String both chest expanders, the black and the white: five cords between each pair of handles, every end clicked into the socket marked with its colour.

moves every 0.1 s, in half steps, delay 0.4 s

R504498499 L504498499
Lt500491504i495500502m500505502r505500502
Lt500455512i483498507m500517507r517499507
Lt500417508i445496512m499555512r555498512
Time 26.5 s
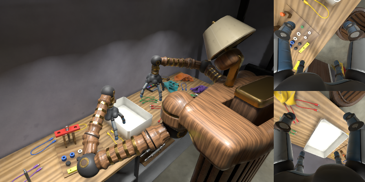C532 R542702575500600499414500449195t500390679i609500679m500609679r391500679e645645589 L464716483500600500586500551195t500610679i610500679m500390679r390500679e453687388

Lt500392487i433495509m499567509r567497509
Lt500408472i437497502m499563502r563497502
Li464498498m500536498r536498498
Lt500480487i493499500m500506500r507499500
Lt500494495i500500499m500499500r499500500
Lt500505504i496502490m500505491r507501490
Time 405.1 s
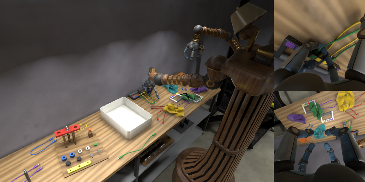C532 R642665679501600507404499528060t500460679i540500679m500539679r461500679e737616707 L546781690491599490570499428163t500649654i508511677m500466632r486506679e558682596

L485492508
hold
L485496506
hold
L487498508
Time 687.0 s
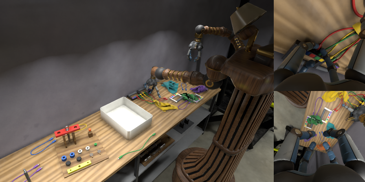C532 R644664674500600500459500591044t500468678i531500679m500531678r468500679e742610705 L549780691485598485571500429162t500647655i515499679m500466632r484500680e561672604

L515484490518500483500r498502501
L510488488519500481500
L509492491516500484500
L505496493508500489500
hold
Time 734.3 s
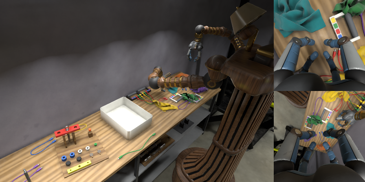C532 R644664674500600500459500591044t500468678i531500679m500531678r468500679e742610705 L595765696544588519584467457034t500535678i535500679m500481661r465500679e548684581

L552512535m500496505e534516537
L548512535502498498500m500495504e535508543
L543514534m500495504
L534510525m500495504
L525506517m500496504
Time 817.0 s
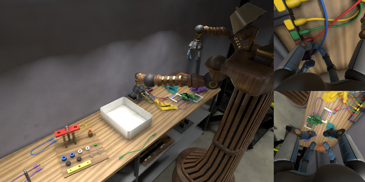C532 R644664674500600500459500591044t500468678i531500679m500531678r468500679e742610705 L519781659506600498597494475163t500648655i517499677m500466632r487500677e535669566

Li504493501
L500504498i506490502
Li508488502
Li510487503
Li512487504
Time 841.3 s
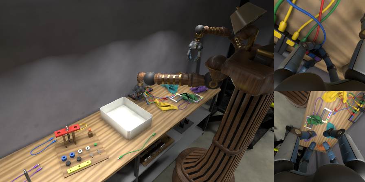C532 R644664673500600500459500591044t500468678i531500679m500531678r468500679e742610706 L519781663497600502565503424163t500648655i512502676m500466632r492501675e535665567

hold
L500498498
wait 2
Li508500500r491500501
Lr492500501
Lr492500501
Li503500501r496500502
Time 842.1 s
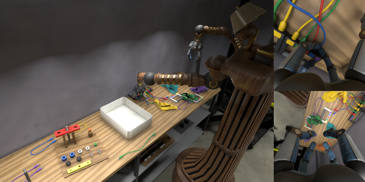C532 R644664673500600500459500591044t500468678i531500679m500531678r468500679e742610706 L519780662497600502565504424163t500648655i512502676m500466632r492500674e534665566

Li497499502r500500503
Li492498500r501500502
Li492497499
Li495499500r501500500
Li501500501
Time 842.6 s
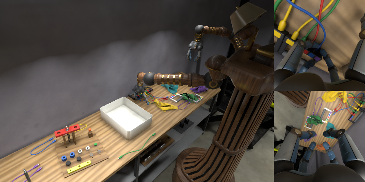C532 R644664673500600500459500591044t500468678i531500679m500531678r468500679e742610706 L519781662497600502565504424163t500648655i519502676m500466632r484500675e534665567

Li504502502
Li507502502
Li504501501
Li500499500
Li497499500r500500501
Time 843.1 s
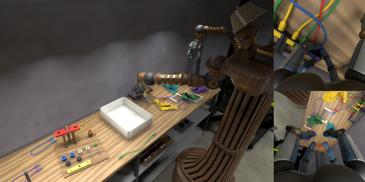C532 R644664673500600500459500591044t500468678i531500679m500531678r468500679e742610705 L519780663497600502565504424163t500648655i513500677m500466632r485500678e534665567

L504498497i496498500
L506498497500502500500i498499500
L507498495500504500500i498499499
L509500491
L509502491500502500500i500501499
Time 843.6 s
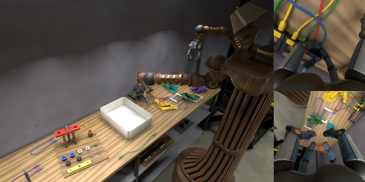C532 R644664673500600500459500591044t500468678i531500679m500531678r468500679e742610705 L519781662497600502565504424163t500648655i516501679m500466632r485500678e534665566

L509502491502502502500i501501500
L509502491i502501501
L507502493502500502500r501500499
L505502495502500502500r501500500
Li499500500
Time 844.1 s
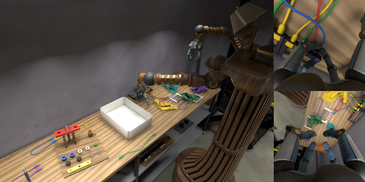C532 R644664673500600500459500591044t500468678i531500679m500531678r468500679e742610706 L520781661497600502563504423163t500648655i514500678m500466632r485500679e534665565

L502500498
hold
Lr500499500
Li500499500r499499500
hold
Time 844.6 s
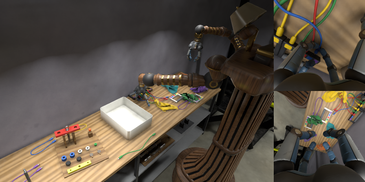C532 R644664673500600500459500591044t500468678i531500679m500531678r468500679e742610706 L522782660496600504563506422163t500648655i515500679m500466632r485500679e533665563

Lr499499500
hold
Li501499501
hold
Lr500500501
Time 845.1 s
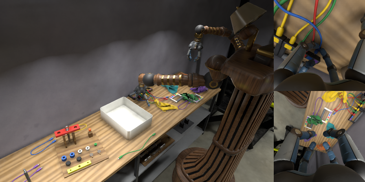C532 R644664673500600500459500591044t500468678i531500679m500531678r468500679e742610706 L522782660496600504563506422163t500648655i515500679m500466632r485500679e533665563

L502498498i502499501r501500500
L502496498i502500501r501501500
Li502500500
L502496500i501501500
Li500501499
Li499500500
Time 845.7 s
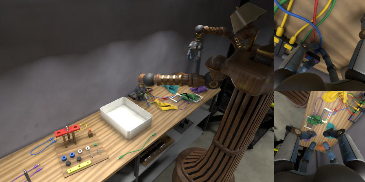C532 R644664673500600500459500591044t500468678i531500679m500531678r468500679e742610706 L522782660496600504563506422163t500648655i515500679m500466632r485499679e533665563

Li501500500r497500500
hold
Lr498500500
hold
hold
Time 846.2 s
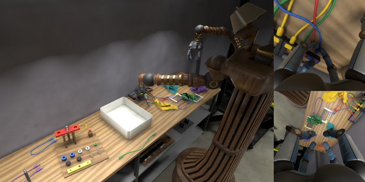C532 R644664673500600500459500591044t500468678i531500679m500531678r468500679e742610706 L522781660496600504563506422163t500648655i516500679m500466632r485500679e533665562

hold
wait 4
L500498500498494498500
L498498500495488497500
L498498502495484493500e510506527
L498498502493480493500
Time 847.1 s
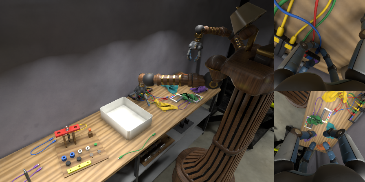C532 R644664673500600500459500591044t500468678i531500679m500531678r468500679e742610706 L522781660496600504563506422163t500648655i517500679m500466632r483500679e533665562

L496498501493480493500
L496498501493480493500
L498498500493484493500
L500500500495490495500
L500500500498494498500
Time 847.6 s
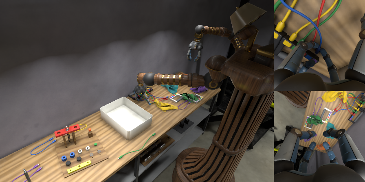C532 R644664673500600500459500591044t500468678i531500679m500531678r468500679e742610705 L521782660500600500572499431163t500648655i517500679m500466632r483500679e534666566

Li501499500
Li502498501
Li503497501
Li504496502
Li505496502
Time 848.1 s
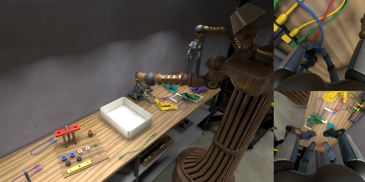C532 R644664673500600500459500591044t500468678i531500679m500531678r468500679e742610705 L520782660506600495580492441163t500648655i516501679m500466632r483500679e536668570

Li506497503
hold
Li506499503
Li505500502
Li497500501r505500500
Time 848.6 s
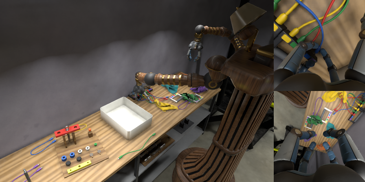C532 R644664673500600500459500591044t500468678i531500679m500531678r468500679e742610705 L520782660506600495580492441163t500648655i517499679m500466632r483500679e536668570

Li492501499
Li492501499
Li492502499r504500499
Li490502497r506499498
Li490502495r509499497
Lr512498495
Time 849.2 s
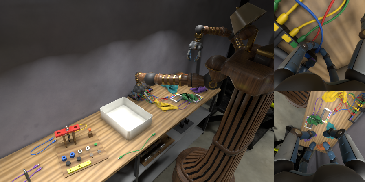C532 R644664673500600500459500591044t500468678i531500679m500531678r468500679e742610705 L520781661506600495580492441163t500648655i516500680m500466632r485500679e536668570

Li496500497r515498492
Li499499498
Li500499498
Li499498498
hold
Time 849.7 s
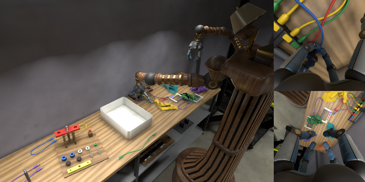C532 R644664673500600500459500591044t500468678i531500679m500531678r468500679e742610705 L520781661506600495580492441163t500648655i513501681m500466632r485500681e536668570

hold
L504500497
L505498495
L505498493
L505498491
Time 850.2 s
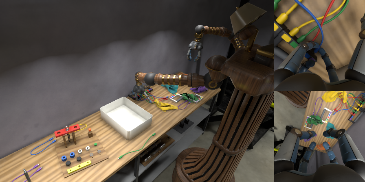C532 R644664673500600500459500591044t500468678i531500679m500531678r468500679e742610705 L520781660506600495580492441163t500648655i517500680m500466632r489499679e536668570

L504498489
L505500491i491502497r493502503
Li489504496r486503506
Li490505497r485504506
L500498498i491503497r488502505
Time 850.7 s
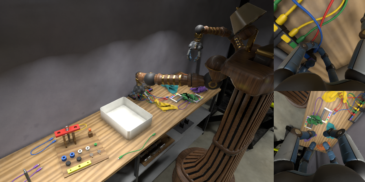C532 R644664673500600500459500591044t500468678i531500679m500531678r468500679e742610705 L521781660506600495580492441163t500648655i519498681m500466632r493499677e536668569

Li500499500r500499500
Li504497501r505496498
Li506497502r511494496
Lr508497497
Lr504500498
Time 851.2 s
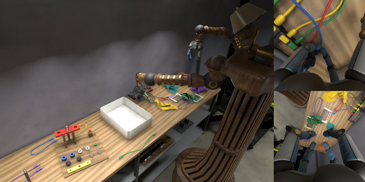C532 R644664673500600500459500591044t500468678i531500679m500531678r468500679e742610705 L521781659506600495580492441163t500648655i506503677m500466632r482503681e535668568

Li501500500r501503499
Li501500500r498504500
Lr497502501
Lr498500501
Lr499499501
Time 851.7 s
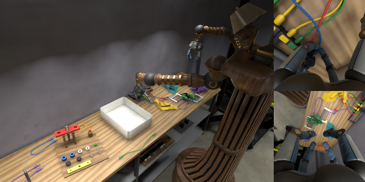C532 R644664673500600500459500591044t500468678i531500679m500531678r468500679e742610705 L521781659506600495580492441163t500648655i512500679m500466632r490498678e535668568

hold
L502496498
L502492498
L502490498
L502492500i499500500
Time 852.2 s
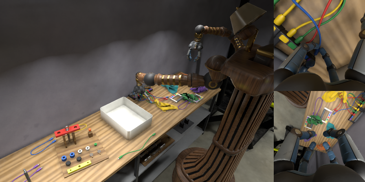C532 R644664673500600500459500591044t500468678i531500679m500531678r468500679e742610705 L521781659506600495580492441163t500648655i513500679m500466632r488501679e535668568

hold
hold
hold
hold
hold
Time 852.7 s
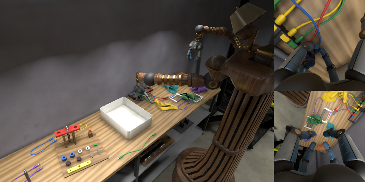C532 R644664673500600500459500591044t500468678i531500679m500531678r468500679e742610705 L521780659506600495580492441163t500648655i513500679m500466632r488501679e535667568

hold
hold
Li508500501r492499501
hold
hold
Li503500500r497500500
Lr499500499
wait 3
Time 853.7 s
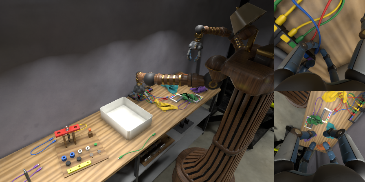C532 R644664673500600500459500591044t500468678i531500679m500531678r468500679e742610705 L521780659506600495580492441163t500648655i519500680m500466632r481500680e535667568

hold
L494498501505492505500
L486500504507486509500
L488504504507488509500e501498504
L492506501505490507500
L496504501
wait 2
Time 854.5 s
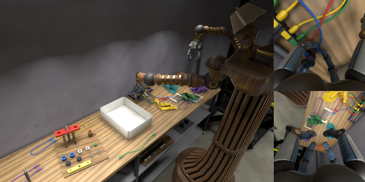C532 R644664673500600500459500591044t500468678i531500679m500531678r468500679e742610705 L519780659503600498583496445163t500648655i520500679m500466632r480500679e535667566

hold
Li495500500r505500500
hold
hold
hold
Li497500498r503500499
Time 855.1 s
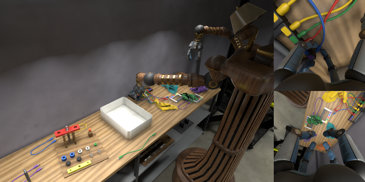C532 R644664673500600500459500591044t500468678i531500679m500531678r468500679e742610705 L518782660500600500586500449163t500648655i520500679m500466632r480500679e534666566

Li496500498r505501499
Li496500497r506501498
Li495500497r507501498
Lr507501497
Lr506501496
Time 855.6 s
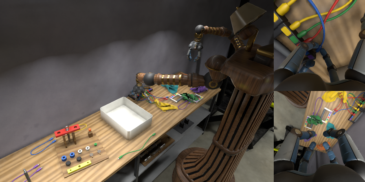C532 R644664673500600500459500591044t500468678i531500679m500531678r468500679e742610705 L518782660500600500586500449163t500648655i516500680m500466632r484500679e534666566

hold
hold
L507498495
L511498490
L514498486
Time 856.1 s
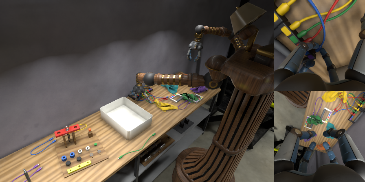C532 R644664673500600500459500591044t500468678i531500679m500531678r468500679e742610705 L518781660500600500586500449163t500648655i515500679m500466632r486500680e534666566

L516498484
L514498484
L510498488
L507498493
hold
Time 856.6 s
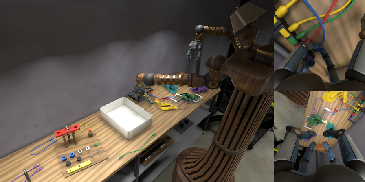C532 R644664673500600500459500591044t500468678i531500679m500531678r468500679e742610705 L519782658500600500586500449163t500648655i515500679m500466632r486501678e534666564

hold
Li503500500r494500500
Li506500500r492500501
Li508500500r492500500
Li504500500
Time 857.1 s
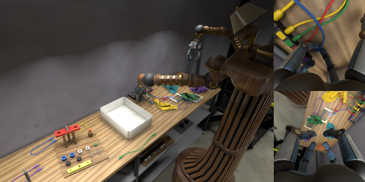C532 R644664673500600500459500591044t500468678i531500679m500531678r468500679e742610705 L522782656500600500586500449163t500648655i515500679m500466632r486501678e533665562

Li500500501r500499500
hold
Li498500500
hold
Lr501500500
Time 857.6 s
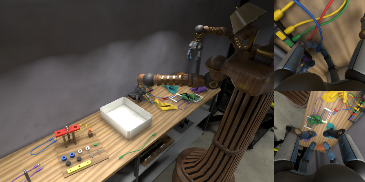C532 R644664673500600500459500591044t500468678i531500679m500531678r468500679e742610705 L522782656500600500586500449163t500648655i522500679m500466632r478501678e533665562

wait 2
L502496500500492500500
L502494500500484500500
L502496498500476500500e503502508
L502498498500468500500
L502496500500466500500
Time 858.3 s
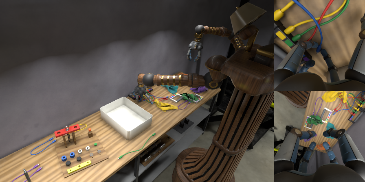C532 R644664673500600500459500591044t500468678i531500679m500531678r468500679e742610705 L522782656500600500586500449163t500648655i520500679m500466632r480500679e533665562

L502496500500466502500
L502498498500468502500e503500510
L502498498500470500500
L502500500500482500500
L502506498500494500500
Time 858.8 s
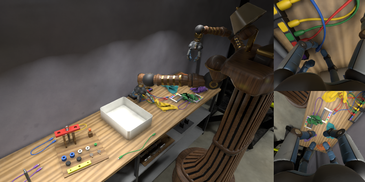C532 R644664673500600500459500591044t500468678i531500679m500531678r468500679e742610705 L522781656500600500596500472163t500648655i520500679m500466632r480500679e533665562

hold
hold
L502500500i501499500
Li501499501
Li502498501
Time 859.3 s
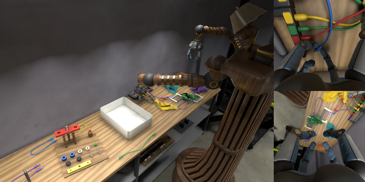C532 R644664673500600500459500591044t500468678i531500679m500531678r468500679e742610705 L522782656500600500600500493163t500648655i520500679m500466632r480500679e533666562

hold
Li503498502r500501501
Li503499502
hold
Li504500502
Li492500499r508501499
Li487500494r514500494
hold
L502500498i492500495
Lr508500495
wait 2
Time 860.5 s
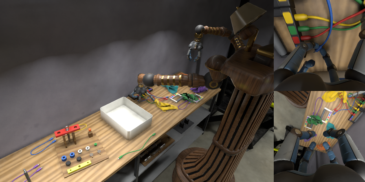C532 R644664673500600500459500591044t500468678i531500679m500531678r468500679e742610705 L522782656500600500600500493163t500648655i515500678m500466632r486501679e533666562

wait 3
L502490498
L502482498
L502478500
L502480500
L502486498
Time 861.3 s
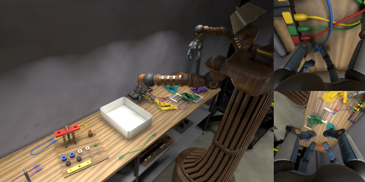C532 R644664673500600500459500591044t500468678i531500679m500531678r468500679e742610705 L522782656500600500600500493163t500648655i515500678m500466632r486501678e533666562

hold
L502498500
hold
hold
hold
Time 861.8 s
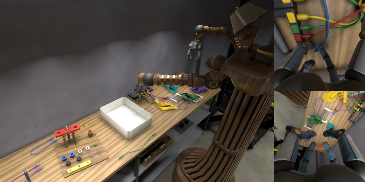C532 R644664673500600500459500591044t500468678i531500679m500531678r468500679e742610705 L522778656500600500600500493163t500648655i515500678m500466632r486501678e532664561

hold
L502486498
L500474500502498500500e498488502
L490476512508488501500e498490500
L481484521512480500500
L476490528516476502500
